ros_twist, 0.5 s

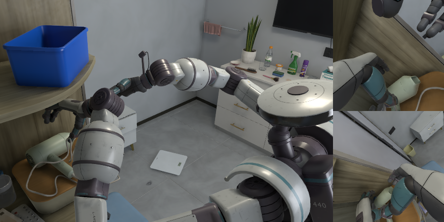R 729 315 281, 5 97 -22, 82 -17 -54, 90, tips 21 3 153, 30 113 155, 6 113 154. L 749 492 209, 33 41 -85, -87 -22 -44, 88, tips 21 -4 153, 30 -113 155, 6 -113 155. Camera -127 819 781, 62 -61 -49, -69 -72 3

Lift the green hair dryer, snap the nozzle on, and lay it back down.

right_twist: {linear: {x: -0.001, y: -0.001, z: 0.000}, angular: {x: 0.00, y: 0.00, z: 0.00}}
right_gripper: {position: 0.090}
right_thumb: {thumb_x: 0.000, thumb_y: 0.000, thumb_z: 0.000}
right_index: {index_x: 0.000, index_y: 0.000, index_z: 0.000}
right_middle: {middle_x: 0.000, middle_y: 0.000, middle_z: 0.000}
left_twist: {linear: {x: -0.160, y: -0.075, z: 0.072}, angular: {x: 0.00, y: -0.04, z: -0.07}}
left_gripper: {position: 0.088}
left_thumb: {thumb_x: 0.000, thumb_y: 0.000, thumb_z: 0.000}
left_index: {index_x: 0.000, index_y: 0.000, index_z: 0.000}
left_middle: {middle_x: 0.000, middle_y: 0.000, middle_z: 0.000}
